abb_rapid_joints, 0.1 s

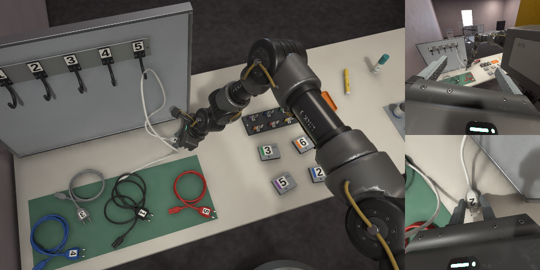R joints 36 87 -106 84 7 -10 -65, 298 -733 20, 44 -23 -87, -46 -89 0, 33. L joints 65 28 -23 112 -66 37 -115, 422 51 583, -34 -94 -7, -89 34 -31, 110. Torso joints 806. Camera 410 -260 1042, -18 -41 -89, -95 30 5
T_ROB_R: MoveAbsJ [36.3,87.5,-106.3,84.3,6.8,-10.0,-64.8], vmax, fine, tool0;
T_ROB_R: g_MoveTo 33.2;
T_ROB_L: MoveAbsJ [65.4,27.5,-22.7,111.8,-65.7,37.0,-115.5], vmax, fine, tool0;
T_ROB_L: g_MoveTo 110.0;
Set_torso [805.7];

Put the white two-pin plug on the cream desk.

T_ROB_R: MoveAbsJ [36.2,86.4,-106.1,82.8,6.7,-9.8,-64.5], vmax, fine, tool0;
T_ROB_R: g_MoveTo 0.0;
